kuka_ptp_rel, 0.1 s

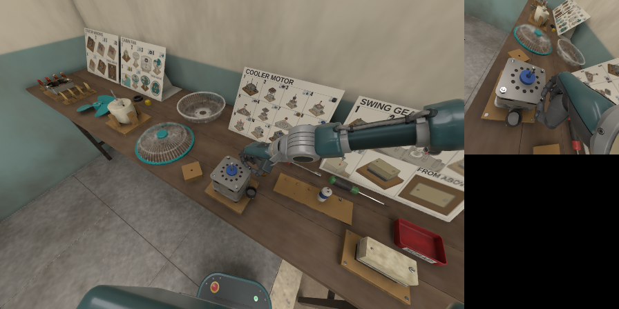R joints 120 33 -135 121 71 -17 49, 450 20 112, -7 11 -99, 61 79 5, 6, tips 17 32 106, 18 62 108, 7 45 63, -10 42 56, -22 42 51. Torso joints 646. Base. Camera 129 12 563, 63 13 -76, 20 -98 0

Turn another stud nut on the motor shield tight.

PTP_REL {A1 0.30, A2 -0.10, A3 -0.69, A4 -0.86, A5 10.86, A6 1.41, A7 -12.74}
GRIP(7.0)
